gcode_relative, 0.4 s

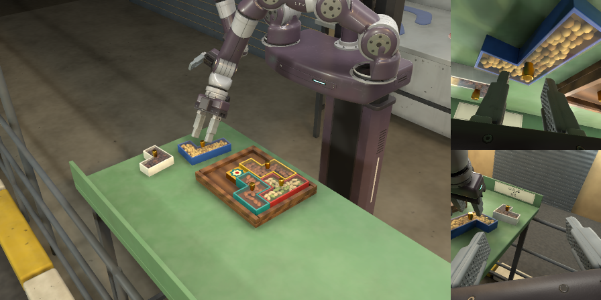R 290 -329 157, 94 32 -7, 32 -85 41, 94. L 453 -121 67, 55 15 -82, -26 97 0, 41. Base. Camera 1138 909 818, -50 -67 -55, -79 62 -3

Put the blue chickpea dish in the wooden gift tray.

T2 G91 G1 X3.1 Y-0.1 Z-14.2 A0.2 B0.2 C0.1 S33.6
